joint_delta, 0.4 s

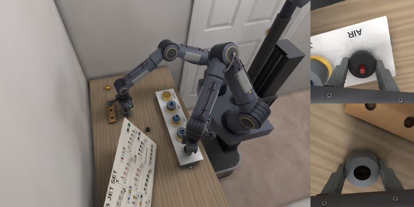R joints -8 68 -5 50 -16 65 -14, 647 -136 843, 0 0 -100, 46 -89 0, 55. L joints 122 -58 96 120 50 54 111, 380 227 914, 0 1 -100, 34 94 1, 45. Torso joints 515. Base. Camera 648 570 1812, -16 -59 -79, -97 25 0

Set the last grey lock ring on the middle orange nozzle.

R461426497596499489536490 L503502501500500502498490 B500500500
